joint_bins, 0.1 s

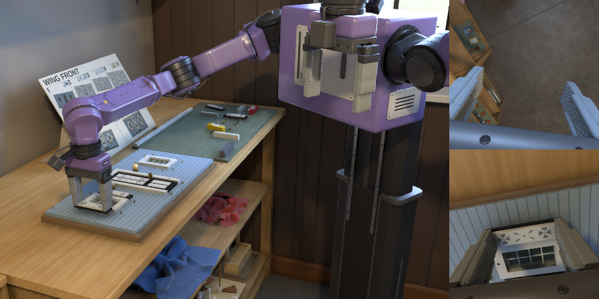R joints 65 24 115 54 30 105 -43, 638 -220 56, 0 0 -100, 58 -82 0, 71. L joints 164 62 41 114 -14 -121 81, 401 301 395, 0 0 -100, 0 100 0, 94. Torso joints 824. Base. Camera 947 816 600, -51 -77 -37, -83 55 -1

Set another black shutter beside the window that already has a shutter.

128 127 128 126 128 127 128 165 128 128 128 128 128 128 128 255 128 128 128 128
